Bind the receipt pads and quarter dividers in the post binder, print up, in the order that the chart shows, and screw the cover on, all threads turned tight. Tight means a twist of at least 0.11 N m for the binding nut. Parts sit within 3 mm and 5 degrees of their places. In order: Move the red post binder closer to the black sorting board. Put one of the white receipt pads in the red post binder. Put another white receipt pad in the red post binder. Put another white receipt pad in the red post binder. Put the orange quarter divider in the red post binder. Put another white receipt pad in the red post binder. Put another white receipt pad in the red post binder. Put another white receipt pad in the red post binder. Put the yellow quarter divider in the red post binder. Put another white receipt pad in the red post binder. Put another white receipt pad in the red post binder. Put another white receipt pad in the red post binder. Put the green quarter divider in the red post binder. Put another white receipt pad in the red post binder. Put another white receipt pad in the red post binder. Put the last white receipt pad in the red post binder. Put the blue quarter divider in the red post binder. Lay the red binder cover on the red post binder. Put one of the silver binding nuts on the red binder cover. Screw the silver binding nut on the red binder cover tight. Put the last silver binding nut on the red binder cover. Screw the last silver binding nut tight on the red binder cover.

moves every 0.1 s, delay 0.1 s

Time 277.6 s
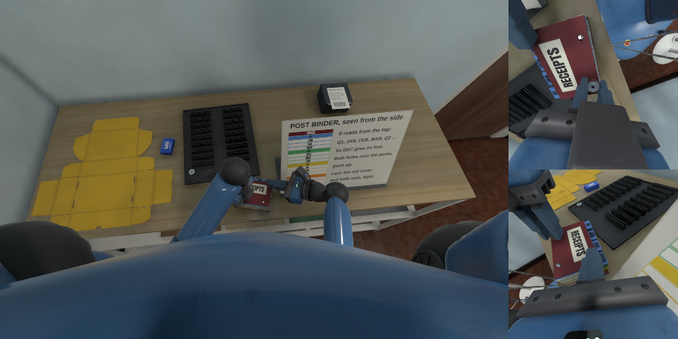C566 R517691323419549533537499593000e556646226 L493692309500600500437500422022e448649245 E500566

L500500501500556500500
L500500501500552500500
L500500501500533500500
hold
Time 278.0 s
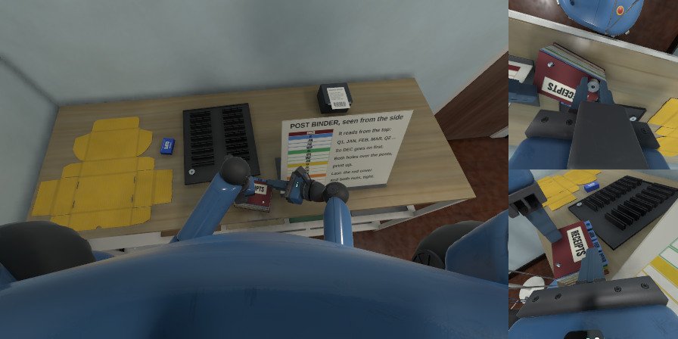C566 R517691323419549533537499593000e556646226 L493692309500600500400500494022e448649245 E500566

hold
hold
L500500500500500500510
hold
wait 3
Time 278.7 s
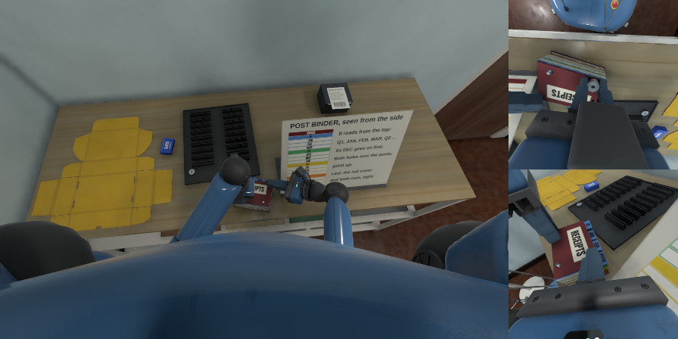C566 R517691323419549533537499593000e556646226 L493692309500600500400500504022e448649245 E500566

hold
L500500501500487500500
L500500501500464500500
L500500501500449500500
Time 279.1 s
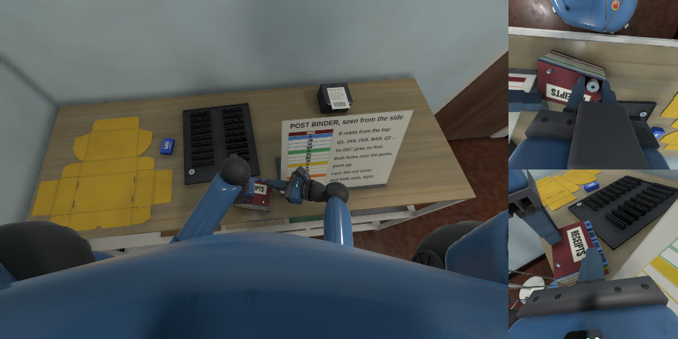C566 R517691323419549533537499593000e556646226 L493692309500600500400500496032e448649245 E500566

L500500500500445500500
L500500500500444500500
L500500500500444500500
L500500501500444500500
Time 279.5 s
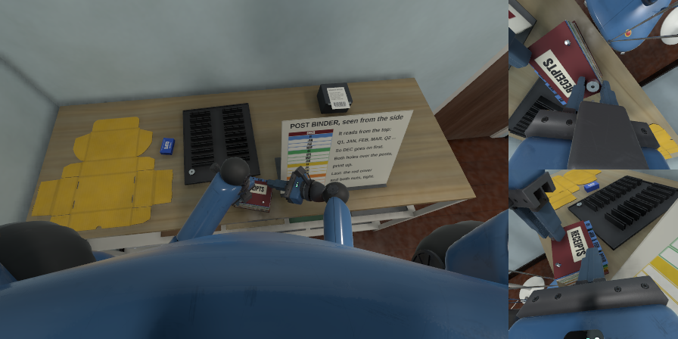C566 R517691323419549533537499593000e556646226 L493692309501600500434501425032e448649244 E500566

L500500501500443500500
L500500500499443500500
L500500500499444500500
L500500501500444500500
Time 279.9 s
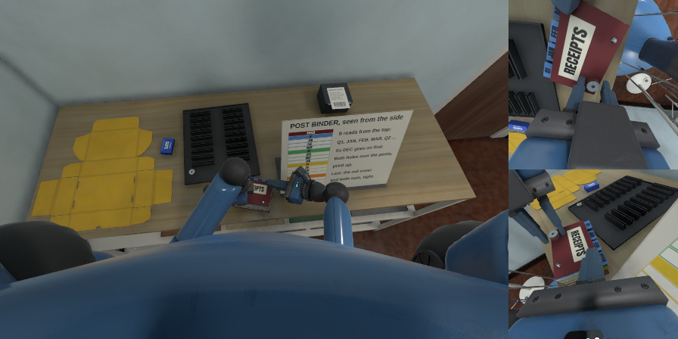C566 R517691323419549533537499593000e556646226 L493692309500600500515500401032e448649245 E500566

L500500501500444500500
L500500500500444500500
L500500500500444500500
L500500500500444500500
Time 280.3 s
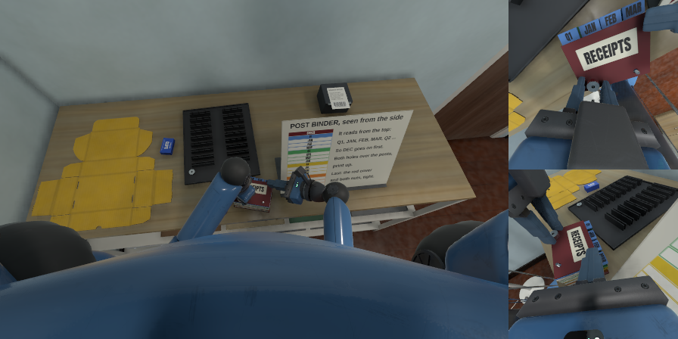C566 R517691323419549533537499593000e556646226 L493692310500600500578500437032e448649245 E500566

L500500500500444500500
L500500501500444500500
L500500501500444500500
L500500500500444500500
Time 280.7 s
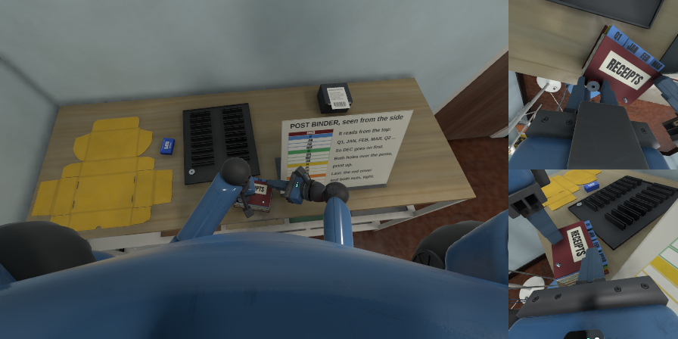C566 R517691323419549533537499593000e556646226 L493692309500600500596500528032e448649245 E500566

L500500500500444500500
L500500501500444500500
L500500501500443499500
L501500500500443499500
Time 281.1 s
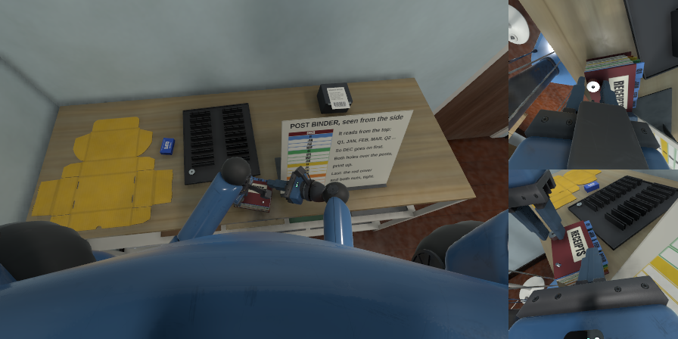C566 R517691323419549533537499593000e556646226 L493692309499600500551500586032e449649245 E500566

L501500500500444500500
L500500500500457500468
L500500501500479500500
hold
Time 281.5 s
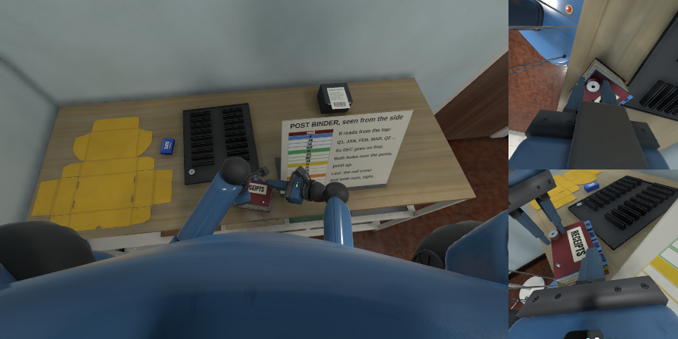C566 R517691323419549533537499593000e556646226 L493692309500600500465500594032e448649245 E500566

L500500500
hold
hold
hold
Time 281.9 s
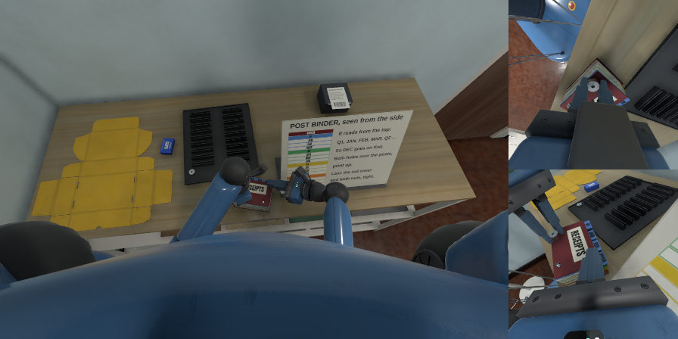C566 R517691323419549533537499593000e556646226 L493692309500600500460500592022e448649245 E500566

hold
L500500500500513500500
L500500500500536500500
L500500500500551500500
L500500500500555500500
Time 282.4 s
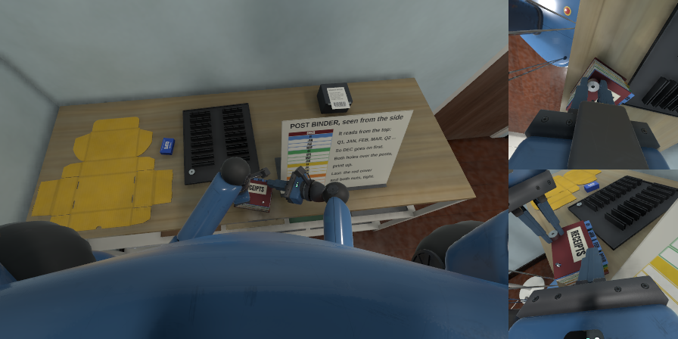C566 R517691323419549533537499593000e556646226 L493692309500600500485500599022e448649245 E500566

L500500500500556500500
L500500501500557500500
L500500501500557500500
L500500501500556500500
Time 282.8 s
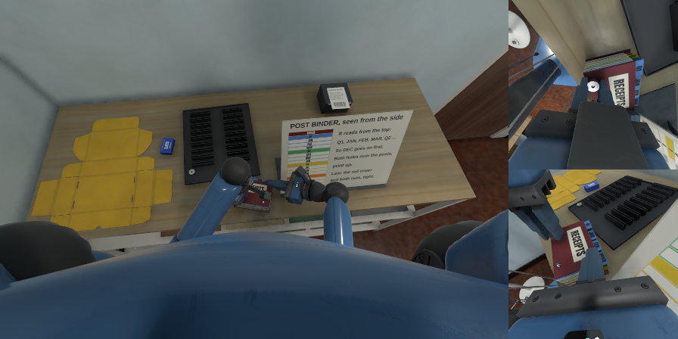C566 R517691323419549533537499593000e556646226 L493692309500600500565500576022e449649245 E500566

L500500501500556500500
L500500501500556500500
L500500501500556500500
L500500501500556500500
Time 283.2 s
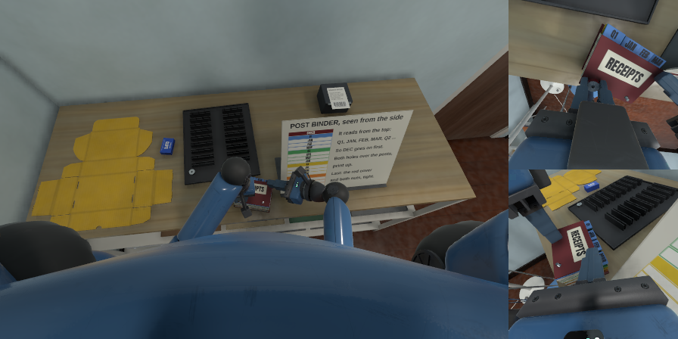C566 R517691323419549533537499593000e556646226 L493692309500600500600500501022e449649245 E500566

L500500501500557500500
L500500501500556500500
L500500501500556500500
L501500501500556500500
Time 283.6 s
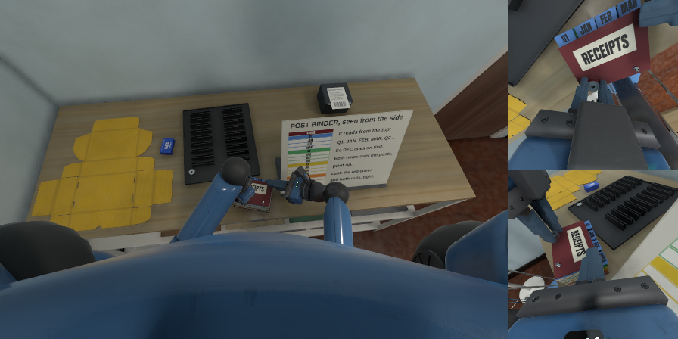C566 R517691323419549533537499593000e556646226 L493693309500600500566500425022e449649245 E500566

L501500501500556500500
L501500500500557500500
L501500500500557500500
L501499500500556500500
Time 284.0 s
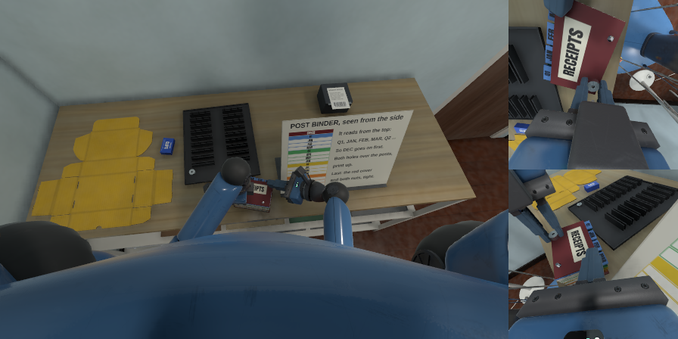C566 R518691323419549533537499593000e556646226 L493693309500600500486500401022e449649245 E500566

L500499500500556500500
L500500500500556500500
L500500500500556500500
L500499500499557500500
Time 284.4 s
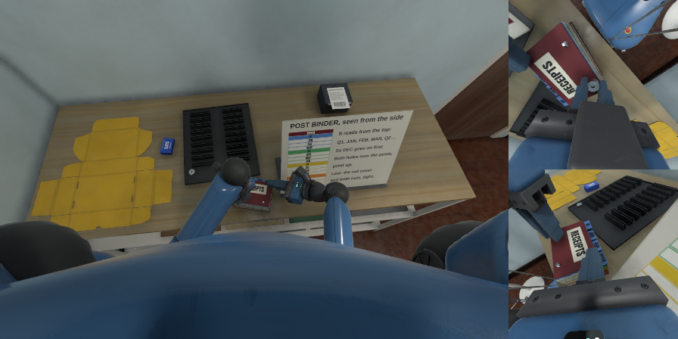C566 R517691323419549533537499593000e556646226 L493693309500600500416500445022e448649244 E500566

L500499500499544500500
L500499500500521500500
hold
hold
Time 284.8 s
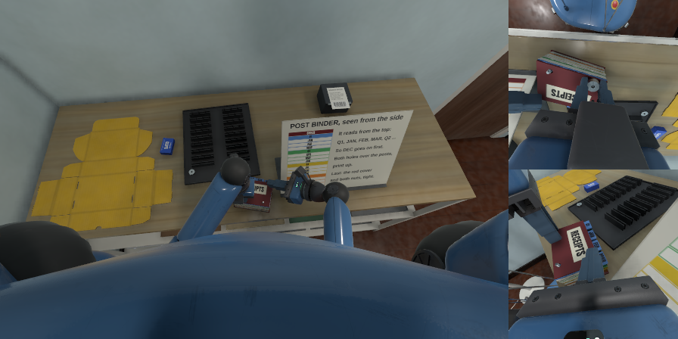C566 R517691323419549533537499593000e556646226 L493693309500600500400500504022e448649245 E500566

L500499500500500500510
hold
hold
hold
L500500500500496500500
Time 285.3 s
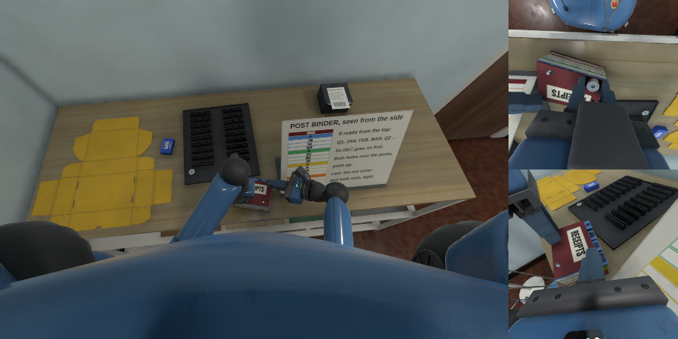C566 R517691323419549533537499593000e556646226 L493692309500600500400500504032e448649245 E500566

L500501501500476500500
L500501501500455500500
L500500500500445500500
L500500500500444500500
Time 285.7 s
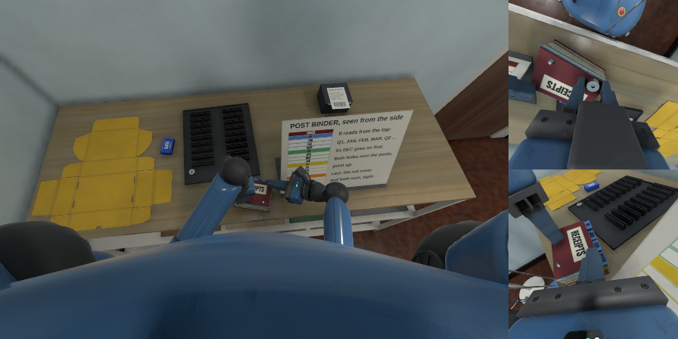C566 R517691323419549533537499593000e556646226 L493693310500600500405500469032e448649245 E500566

L500500500500444500500
L500500501500443500500
L500500501500443500500
L500500500500444500500
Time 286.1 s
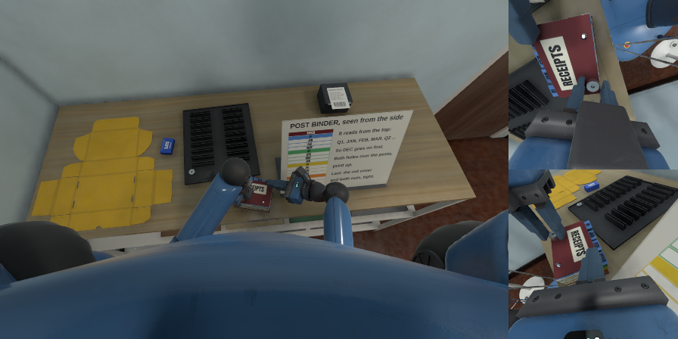C566 R517691323419549533537499593000e556646226 L493693309500600501462501408032e448649245 E500566

L500500500500444500500
L500500500500444500500
L500500501500444500500
L500500501500444499500
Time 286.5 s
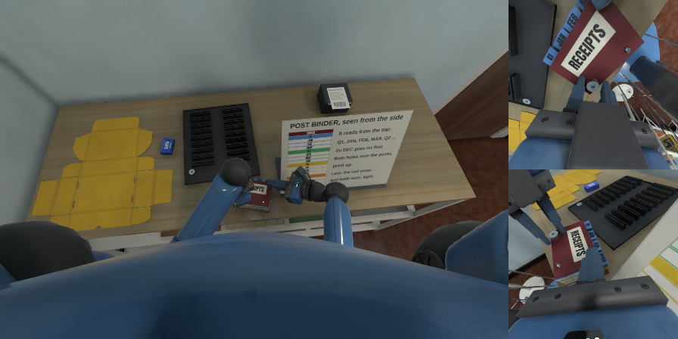C566 R517691323419549533537499593000e556646226 L493693309500600501545501411032e448649245 E500566

L500500500500443499500
L500500500499443500500
L500500500499444500500
L500500501500444500500
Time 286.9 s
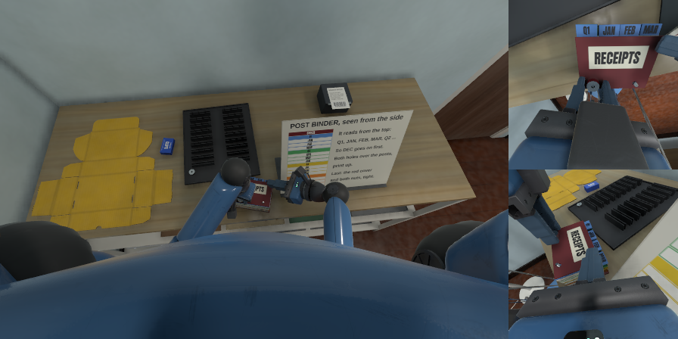C566 R517691323419549533537499593000e556646226 L493693309500600500597500476032e448649245 E500566

L500500501500444500500
L500500500500444500500
L500500500500444500500
L500500500500444500500
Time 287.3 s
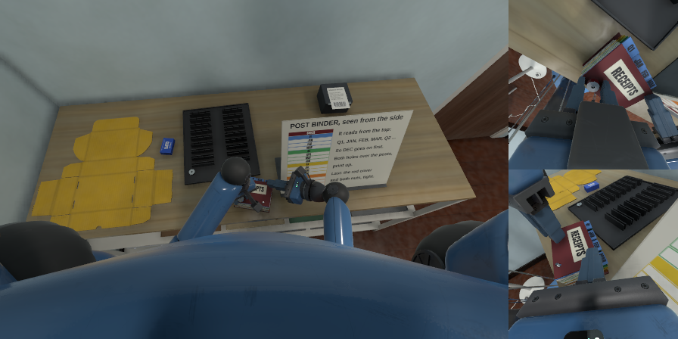C566 R517691323419549533537499593000e556646226 L493693309500600500587500548032e449649245 E500566

L501500501500444500500
L501500501500444500500
L500500500500444500500
L500500500500448500468
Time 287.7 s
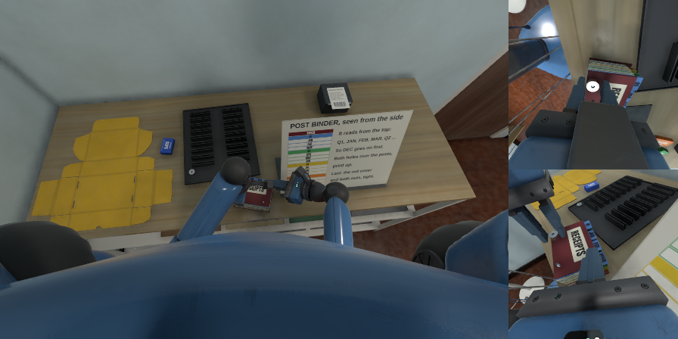C566 R517691323419549533537499593000e556646226 L493693309500600500510500600032e449649245 E500566

L500500501500468500500
L500500501500489500500
hold
hold
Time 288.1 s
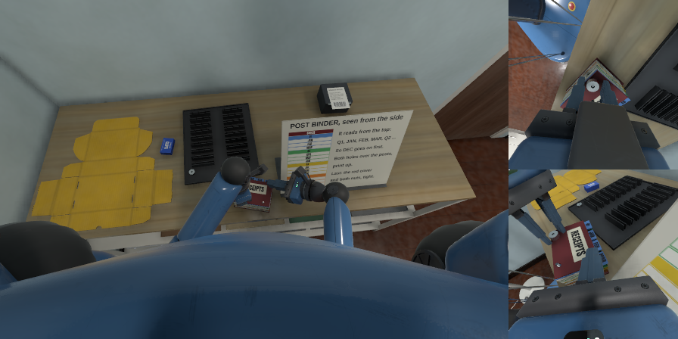C566 R517691323419549533537499593000e556646226 L493693310500600500461501592032e449649245 E500566

hold
L500499500500504500500
L500499500500524500500
L500499500500545500500
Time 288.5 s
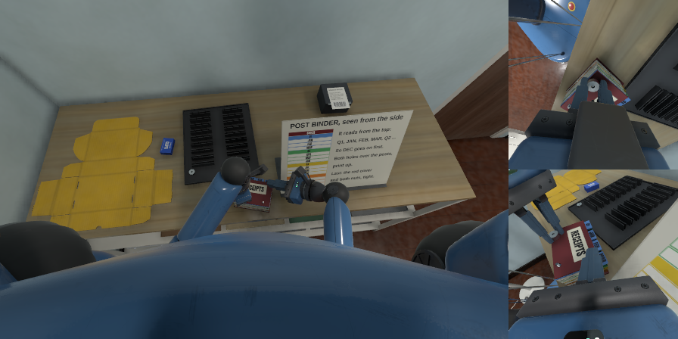C566 R517691323419549533537499593000e556646226 L493693309500600500463500593022e449649245 E500566

L500499500500554500500
L500500500500556500500
L500499500500556500500
L500499500500556500500
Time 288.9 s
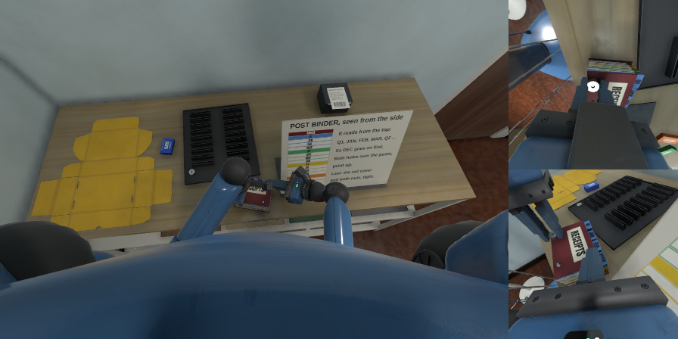C566 R517691323419549533537499593000e556646226 L493693309500600500537500593022e449649245 E500566

L500499501500557500500
L500499501500556500500
L500499501500556500500
L500499501500556500500
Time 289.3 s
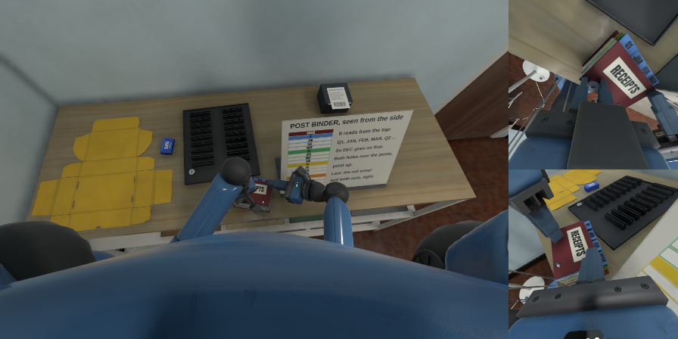C566 R517691323419549533537499593000e556646226 L493693309500600500591500542022e449649245 E500566

L500499501500556500500
L500499501500556500500
L500499500500557500500
L500499500500556500500
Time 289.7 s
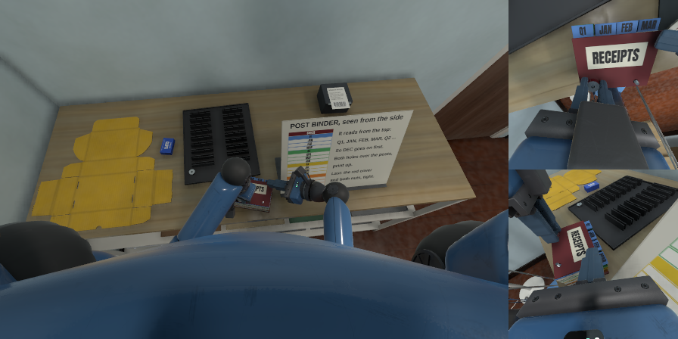C566 R517691323419549533537499593000e556646226 L493693309500600500587500450022e449649245 E500566

L501499500500556500500
L501499500500556500500
L501499500500557500500
L500499500500557500500
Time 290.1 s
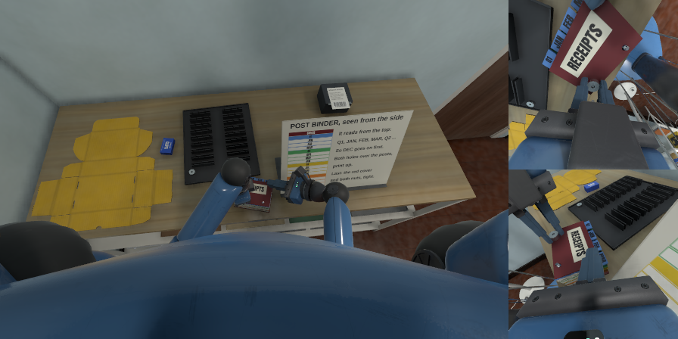C566 R518691323419549533537499593000e556646226 L493693309500600500529501404022e448649244 E500566

L500499500499556500500
L500499500499556500500
L500499500500556500500
L500499500500556500500
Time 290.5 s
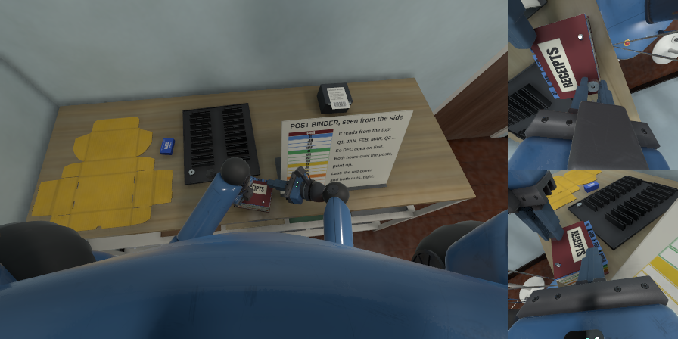C566 R517691323419549533537499593000e556646226 L493693309500600500438500422022e448649245 E500566

L500499500500557500500
L500499500500553500500
L500499500500532500500
L500499500500511500500
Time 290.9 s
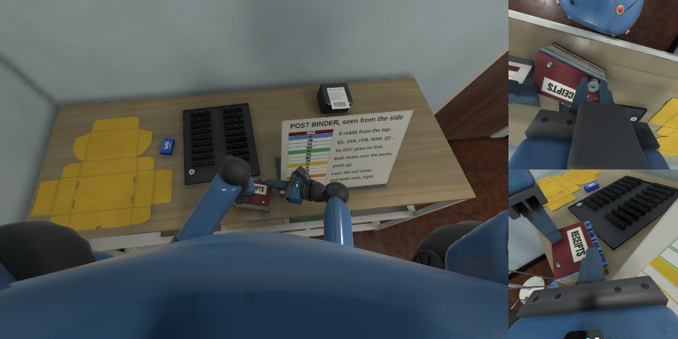C566 R517691323419549533537499593000e556646226 L493693309500600500401500485022e448649244 E500566

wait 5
L500498500
hold
hold
L500498500500500500510
hold
hold
hold
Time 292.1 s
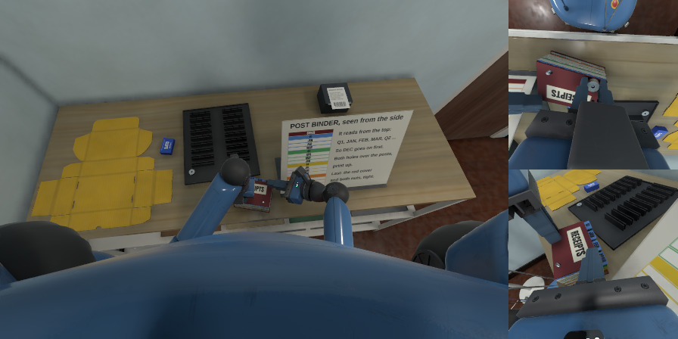C566 R517691323419549533537499593000e556646226 L493693309500600500400500504022e448649244 E500566

hold
hold
L500500501500487500500
L500501501500464500500
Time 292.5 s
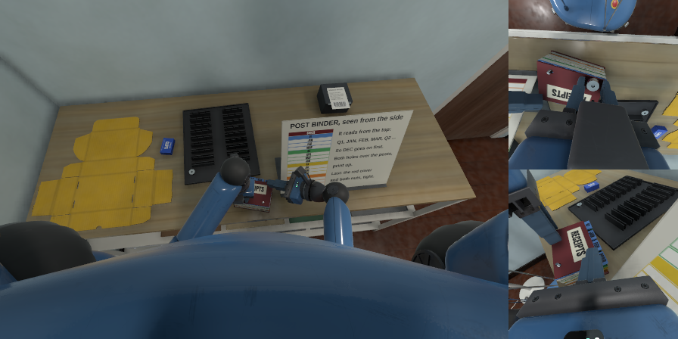C566 R517691323419549533537499593000e556646226 L493692309500600500400500504032e448649245 E500566

L500501500500449500500
L500500500499445500500
L500499500500444500500
L500500500500444500500
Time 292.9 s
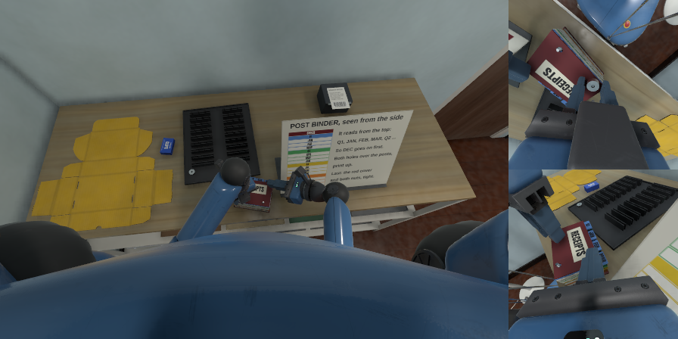C566 R517691323419549533537499593000e556646226 L493692309500600500420500441032e448649245 E500566

L500500500500444500500
L500500501500443500500
L500500501500444500500
L500500501499444500500
